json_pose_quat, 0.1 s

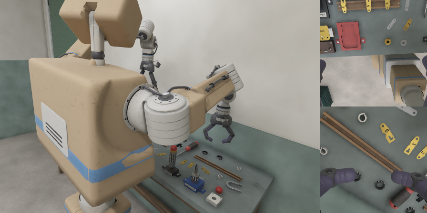R 511 -182 144, 0 0 -100, -60 80 0, 42, tips 0 -30 131, 0 29 130. L 400 205 327, 0 0 -100, 0 -100 0, 126, tips 0 75 146, 0 -74 147. Base. Camera -270 -533 569, 69 65 -32, 70 -71 7
{"right": {"position": [0.511, -0.182, 0.144], "rotation": [0.001, 0.314, -0.950, 0.001], "gripper": 0.042, "thumb": [0.000, -0.030, 0.131], "index": [0.000, 0.029, 0.130]}, "left": {"position": [0.400, 0.205, 0.327], "rotation": [0.000, 1.000, 0.000, -0.001], "gripper": 0.126, "thumb": [0.000, 0.075, 0.146], "index": [0.000, -0.074, 0.147]}, "base": [0.000, 0.000, 0.000]}

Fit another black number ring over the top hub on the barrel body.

{"right": {"position": [0.509, -0.183, 0.144], "rotation": [0.001, 0.314, -0.949, 0.001], "index": [0.000, 0.029, 0.131]}, "left": {"position": [0.398, 0.205, 0.327]}, "base": [0.005, 0.001, 0.000]}
